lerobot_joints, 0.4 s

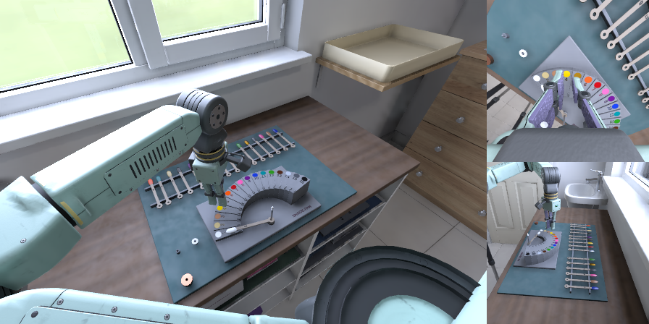R joints -59 101 85 127 78 88 67, 601 -41 88, -1 0 -100, 69 -72 0, 14. Torso joints 610. Base. Camera 273 91 546, 60 -38 -70, -57 -82 -3
{"j1.pos": -58.6, "j2.pos": 101.0, "j3.pos": 84.5, "j4.pos": 127.0, "j5.pos": 77.5, "j6.pos": 87.7, "j7.pos": 67.5, "grip.pos": 12, "t1.pos": 610.0, "forward.pos": 0.0, "left.pos": 0.0, "turn_left.pos": 0.0}

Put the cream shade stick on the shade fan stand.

{"j1.pos": -56.5, "j2.pos": 98.7, "j3.pos": 85.7, "j4.pos": 114.5, "j5.pos": 80.0, "j6.pos": 90.3, "j7.pos": 96.5, "grip.pos": 12, "t1.pos": 610.0, "forward.pos": -0.1, "left.pos": 0.0, "turn_left.pos": 0.0}
